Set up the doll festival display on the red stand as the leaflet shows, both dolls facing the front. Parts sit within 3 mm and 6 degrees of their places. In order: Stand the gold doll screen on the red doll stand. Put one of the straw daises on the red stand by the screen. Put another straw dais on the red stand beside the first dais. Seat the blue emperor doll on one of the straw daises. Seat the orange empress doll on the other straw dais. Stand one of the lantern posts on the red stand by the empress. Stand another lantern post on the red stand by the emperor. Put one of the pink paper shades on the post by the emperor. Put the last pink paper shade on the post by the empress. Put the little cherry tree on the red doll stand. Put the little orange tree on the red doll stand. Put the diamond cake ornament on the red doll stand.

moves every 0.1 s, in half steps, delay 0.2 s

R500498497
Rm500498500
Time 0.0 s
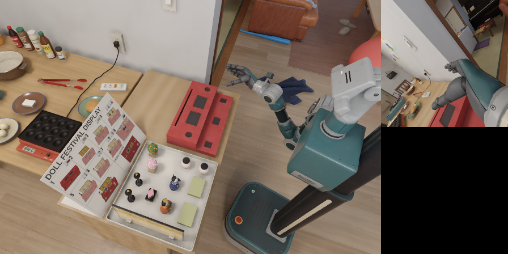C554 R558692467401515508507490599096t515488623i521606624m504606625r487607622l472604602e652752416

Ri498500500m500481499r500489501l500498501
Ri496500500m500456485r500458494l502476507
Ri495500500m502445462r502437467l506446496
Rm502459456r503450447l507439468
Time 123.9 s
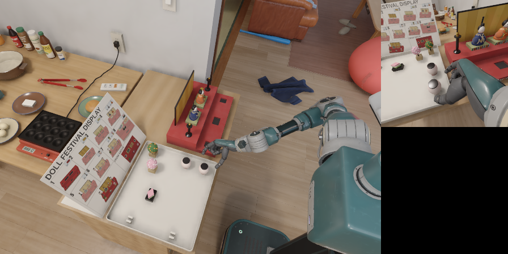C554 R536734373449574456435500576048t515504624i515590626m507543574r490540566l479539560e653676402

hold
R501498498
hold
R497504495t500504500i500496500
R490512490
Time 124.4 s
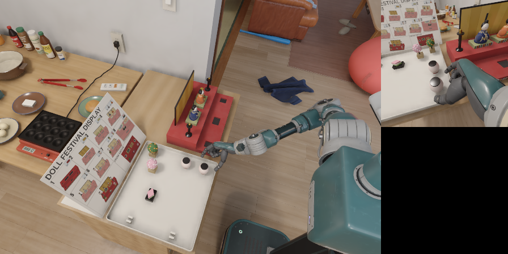C554 R536735372449574456434500575048t515504624i515590626m507543574r490540566l479539560e651678401

R485520486t500504500
R482524484498500499500t500501500
R484524482t500506500i500494500m500500499r500500499l500501499
R485520486t500501500i500499500m499500500r499500500l500501500
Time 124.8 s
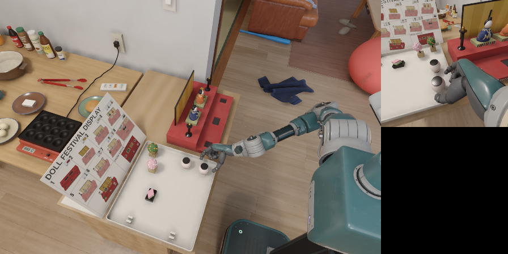C554 R534738370450574456434500575042t515507624i515586626m507543574r490540566l479539560e650681399

R490512490t500506500i501495500m500500499r500500499l500500499
R497506495t500499500i500502500m500500501r500500501l500500501
hold
hold
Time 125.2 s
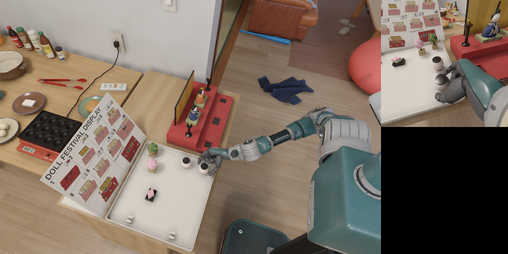C554 R531742368450574455434501575036t515512625i515582626m506543573r490540566l478539559e648686397

hold
Rt500502500i500498500
Rt500504500i500496500
Rt500504500
Rt500504500i500496500
Rt500503500i500495500
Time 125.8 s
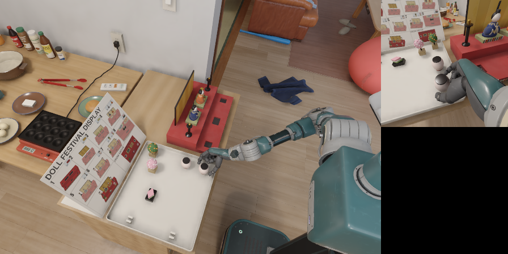C554 R531742368450574456434501575035t515512625i515582626m506543574r490540567l478539560e648686396

R500500497t500503500i500495500
Rt500503500i500495500
Rt500504500i500494500
Rt500501500i500497500r500500499
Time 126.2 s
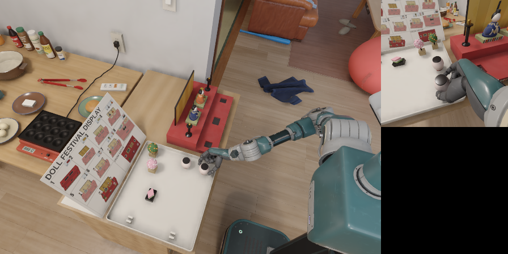C554 R531742368450574456434501575029t515516625i515577626m506543574r490540567l478539560e648686396

Rt500506499i501493499m500500498r500500498l501500498
R500496497t500509498i501491498m500500497r500500497
R501484498i501492498m500500497r500500497l501500497
R500466500t500511499i500491499m500500497r500500497
R498448509m500500497r500500497l501500497
R494436518t501510499m500500497r500500497e491452544
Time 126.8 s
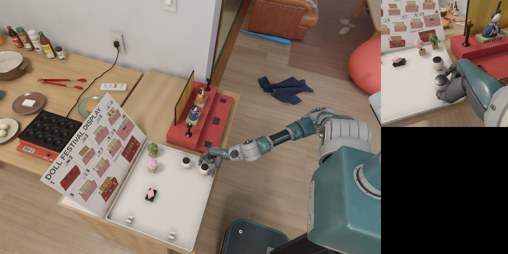C554 R531741368450574456434501575027t515517624i515574625m506543572r490540564l479539558e648686397

R485426539t501509499i502490498m500500497r500500497l500500498e483434558
R477424556m500500497r500500497l500500498e478420561
R473424570
R472426575m500500497r500501498l500501498
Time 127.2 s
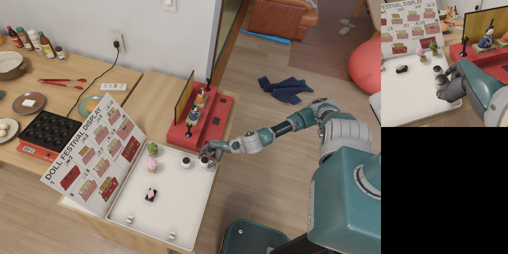C554 R530729372450574456434501575026t515517624i515574626m506543568r490540560l479539555e646677405

R477426578
R480426581
R477430578m500501498r499501499l500501499
R469434572
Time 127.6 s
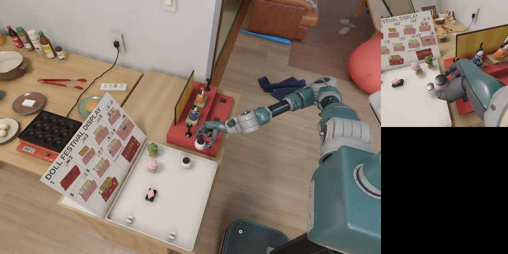C554 R524715388450574456434501575027t515517624i516574625m506544564r491541558l479540553e641659415

R460448560
R457464548m500501500r500501499l500501499
R465492531
R476512517
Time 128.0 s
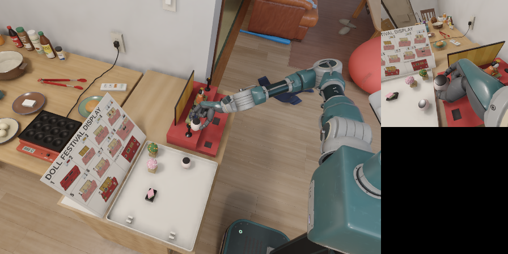C554 R518702403450575456434501575027t515517624i516574625m506545563r490541557l478541552e638646420

R491516505
R498506499502500501500
hold
hold
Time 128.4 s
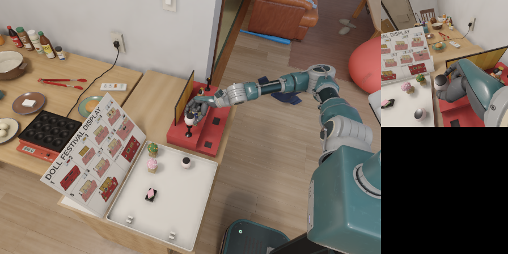C554 R513702408450574455434501575027t515517624i516574625m506545563r490542556l478542551e635652419

hold
R501502498498500499500
R502504501
R502506504500500497500
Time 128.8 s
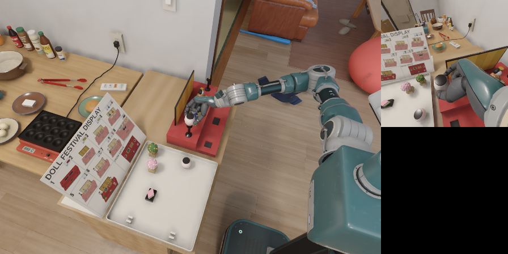C554 R513703408450575456434500575027t515517624i516574625m506545563r490542556l478542551e635652419

R502508501500500497500
R501508498
R501508498
R501508498
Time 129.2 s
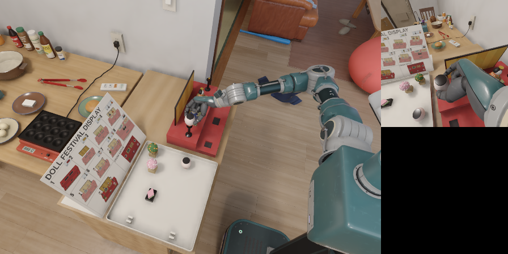C554 R513704409451575455434502575027t515517624i516574625m506545563r490542556l478542551e634652419

R501508498
R502508497
R502508497
R502508497
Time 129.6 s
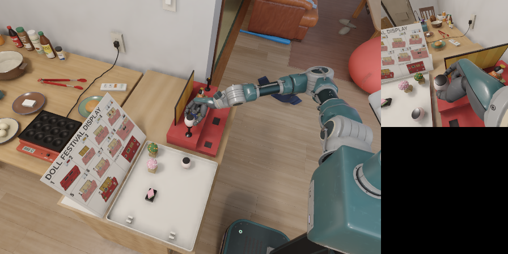C554 R513706409451575455434502575027t515517624i516574625m506545563r490542556l478542551e634654419

R500508497
R500508497
Rt502509499i500491499r500501500
hold
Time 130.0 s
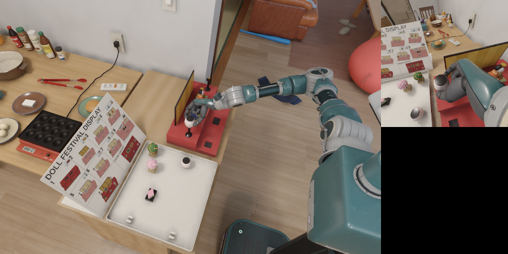C554 R513708409451575455434502575027t515517624i516574625m506545563r490542556l478542551e634655419

hold
hold
Rt500507499i501493499
Rt500502500i500498500
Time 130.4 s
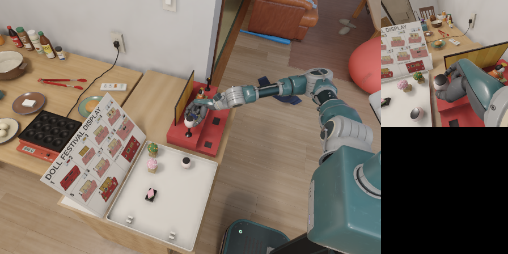C554 R513708409451575455434502575028t517517625i515574626m506545563r490543556l478542551e634655418

Rt500499500i500501500
Rt500499500i500502500
Rt500498500i500502500
R504496498t500498500i500502500
R509486505t499494500i500507500m500499502r500499502l500499501
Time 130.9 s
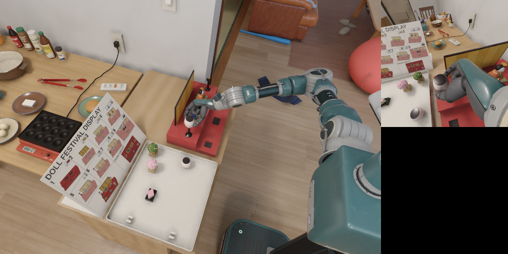C554 R513708409451575455434502575030t517515625i515576626m506545563r490543556l478542551e634655418

R518472509t499493500i500509500m500499506r500497503l500498503
R537464508500504503500t499495500i500507500m500498507r500498506l501498506
R550466501500508503500t499498500m500499507r500500505l500499504
R554480483500512503500m500500505r500500503l500500502
